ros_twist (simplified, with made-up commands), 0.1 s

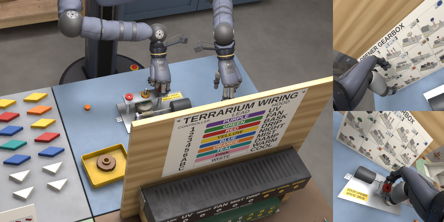R 598 -39 114, 0 1 -100, 98 -20 0, 22, tips 14 26 124, 24 63 125, 6 63 126, -10 43 56, -22 42 51. L 769 103 222, 0 0 -100, -100 7 0, 59, tips 15 -10 124, 24 -83 126, 7 -83 125, -10 -40 66, -21 -39 59. Camera 1674 -745 1571, -52 36 -78, 43 89 13

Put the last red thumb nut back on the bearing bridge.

right_twist: {linear: {x: 0.003, y: -0.003, z: 0.004}, angular: {x: 0.02, y: -0.02, z: -0.72}}
right_gripper: {position: 0.007}
right_thumb: {thumb_x: 0.000, thumb_y: 0.000, thumb_z: 0.000}
right_index: {index_x: 0.000, index_y: 0.000, index_z: 0.000}
right_middle: {middle_x: 0.000, middle_y: 0.000, middle_z: 0.000}
right_ring: {ring_x: 0.000, ring_y: 0.000, ring_z: 0.000}
right_little: {little_x: 0.000, little_y: 0.000, little_z: 0.000}
left_twist: {linear: {x: 0.000, y: 0.000, z: 0.000}, angular: {x: 0.00, y: 0.00, z: 0.00}}
left_gripper: {position: 0.059}
left_thumb: {thumb_x: 0.000, thumb_y: 0.000, thumb_z: 0.000}
left_index: {index_x: 0.000, index_y: 0.000, index_z: 0.000}
left_middle: {middle_x: 0.000, middle_y: 0.000, middle_z: 0.000}
left_ring: {ring_x: 0.000, ring_y: 0.000, ring_z: 0.000}
left_little: {little_x: 0.000, little_y: 0.000, little_z: 0.000}
